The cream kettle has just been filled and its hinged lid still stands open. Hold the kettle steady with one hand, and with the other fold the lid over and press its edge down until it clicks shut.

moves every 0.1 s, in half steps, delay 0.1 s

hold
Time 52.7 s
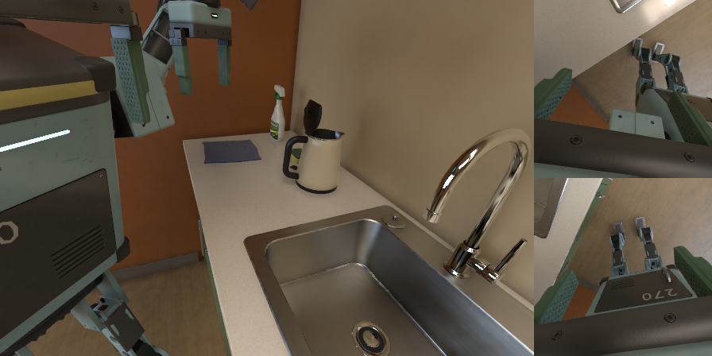C529 R462521298500600500458500409110e423480233 L473523373500600500458500409110e446484445

E499502
E497506
E496508
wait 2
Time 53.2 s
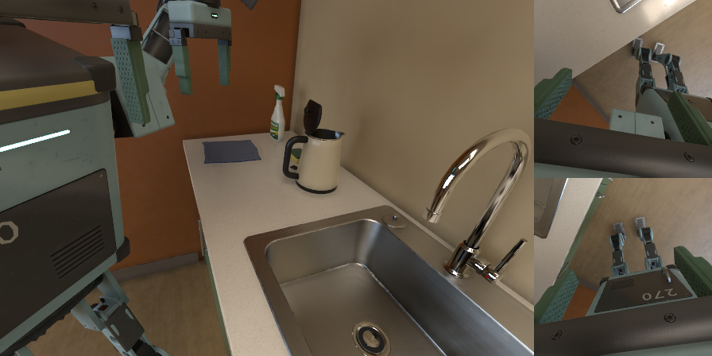C529 R462521298500600500458500409110e423480233 L473523373500600500458500409110e446484445

hold
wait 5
L504502499
L510504500497496499500
L517508500497494499500e496500501
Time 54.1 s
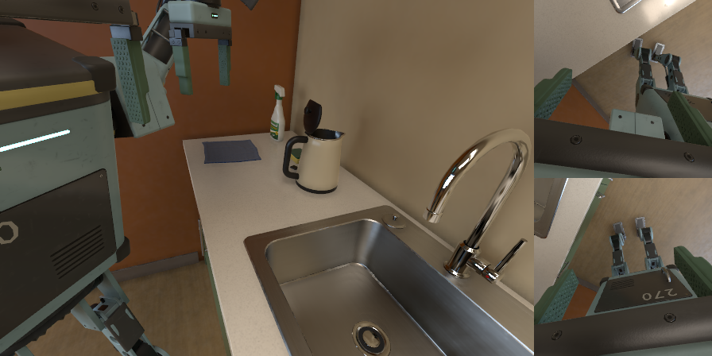C529 R462521298500600500458500409110e423480233 L473523373500600500458500409110e447484445

L526510502496492498500e492496498
L534512503494490499500e493498500
L542516508493488497500e494500502
L548522510492486496500e492500503
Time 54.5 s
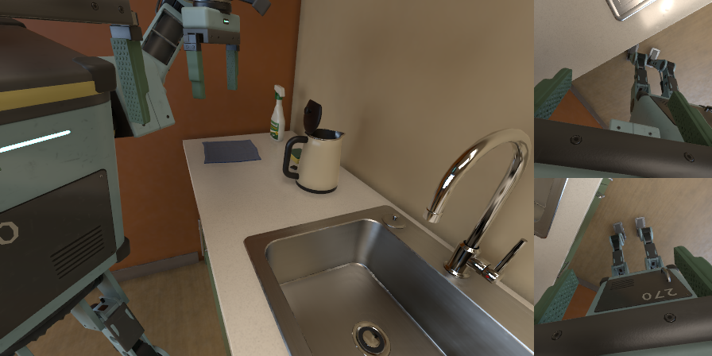C529 R462521298500600500458500409110e423480233 L479525374501600497464497407110e446484445

L555524516494484495500e491500504
L559530523494482495500e491500504
L564532529493482493500e489500505
L568534539493480490500e486500505
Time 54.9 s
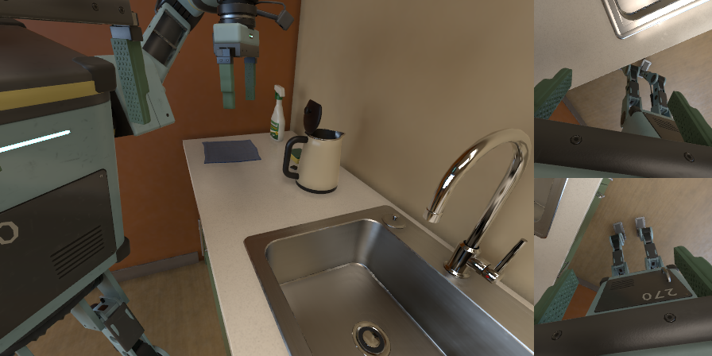C529 R462521298500600500458500409110e423480233 L491531377505600492475493403110e444484445

L567540549496478491500e486502505
L564542558498480489500e485504506
L561542565499480488500e483502507
L555544574501480487500e482502505
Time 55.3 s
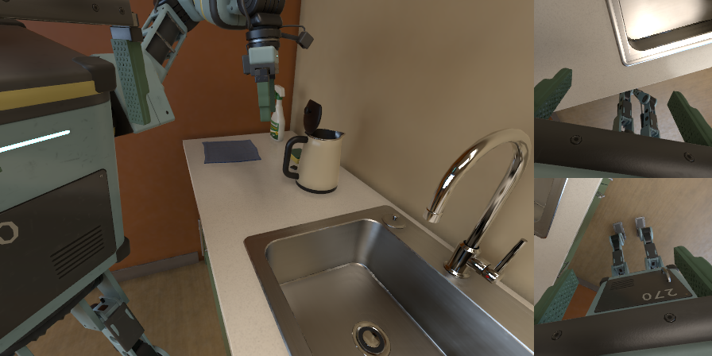C529 R462521298500600500458500409110e423480233 L505539388513599489489491401110e442485447

L551548581502480489500e482502505
L544548586502480489500e482504505
L537546589505482489500e480502506
L527544588505484489500e480502506
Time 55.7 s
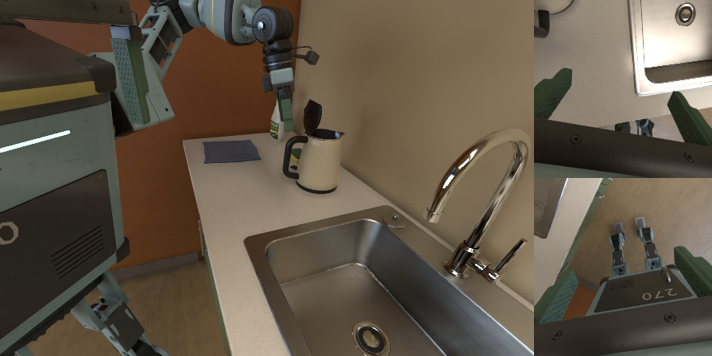C529 R462521298500600500458500409110e423480233 L516550405522597493504492400110e438486448

L518544587506486491500e482502505
L510542583507486493500e483504504
L505538579507488493500e483504504
L503532571507490493500e485502506
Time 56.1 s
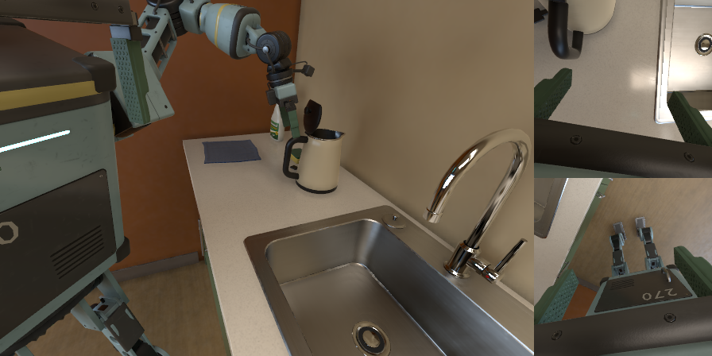C529 R462521298500600500458500409110e423480233 L520558422528596498513494401110e434487450

L497528560507492495500e488500503
L493526551506494498500
L494520541504496499500
L498512528503496498500
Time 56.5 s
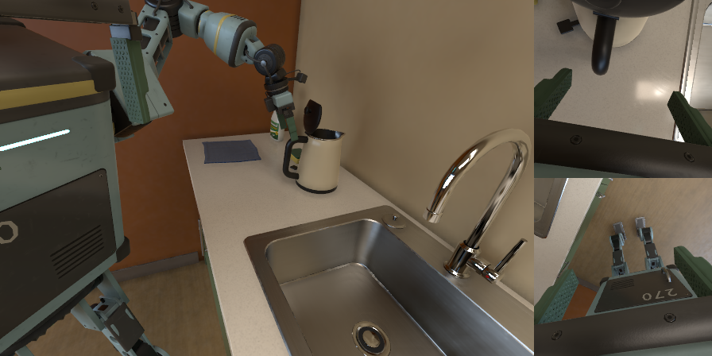C529 R462521298500600500458500409110e423480233 L520566438532594505520499402110e432488451

L498508518
L498504508
hold
hold
